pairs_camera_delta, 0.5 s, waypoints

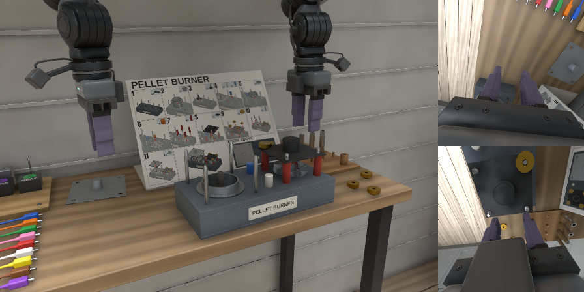R 204 -52 791, 3 95 31, -45 -26 85, 44. L -212 0 618, 3 95 31, -50 -25 83, 36. Base. Camera 373, -3 -95 -31

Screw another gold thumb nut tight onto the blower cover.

R: position x=+66 y=+29 z=+13 rotation rx=-1.3 ry=-42.7 rz=-13.9 | L: position x=+0 y=+0 z=+0 rotation rx=+0.0 ry=+0.0 rz=+0.1 | base forward=+0 left=+0 turn_left=+0.0
